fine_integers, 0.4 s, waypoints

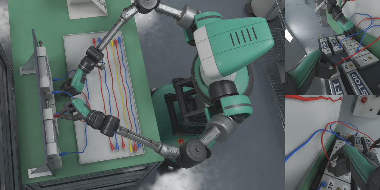R 753 -45 57, 85 -1 -53, 1 100 0, 8, tips 15 30 124, 15 64 126, 6 43 74, -10 40 66, -21 39 59. L 761 132 261, 85 0 -53, 0 100 0, 0, tips 15 -39 124, 17 -55 125, 7 -45 63, -10 -43 56, -22 -42 51. Base. Camera 720 570 1592, -19 -33 -93, -97 20 13
75349,-4498,5728,109,21292,-22,827,1497,3020,12433,1512,6378,12569,611,4315,7422,-958,4048,6587,-2091,3891,5948,76073,13165,26098,56,21249,-16,0,1485,-3932,12391,1662,-5507,12538,664,-4527,6323,-974,-4322,5577,-2213,-4183,5089,0,0,0

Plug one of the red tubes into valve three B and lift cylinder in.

75416,-4393,5655,107,21289,-25,5,1505,3685,12438,1660,5510,12585,588,4341,7378,-960,4048,6601,-2150,3970,5864,76002,13159,26089,59,21255,-15,0,1667,-5001,12049,1841,-4330,12103,664,-4531,6316,-982,-4340,5558,-2150,-4189,5149,22,5,0
